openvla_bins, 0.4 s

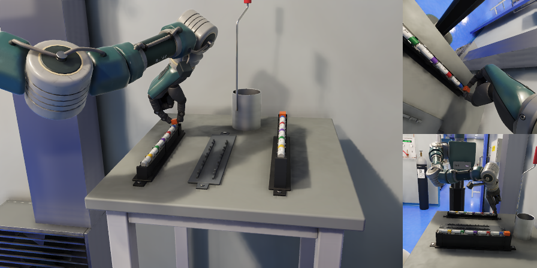R -65 -38 985, 25 76 60, -96 14 23, 3, tips 15 34 124, 16 60 125, 6 44 68, -10 41 60, -21 40 55. Base. Camera 1214, -3 -94 -33

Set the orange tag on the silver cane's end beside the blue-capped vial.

130 130 126 151 120 148 0 128 128 128 128 128 128 128 128 128 128 128 128 128 128 128 128 128 128
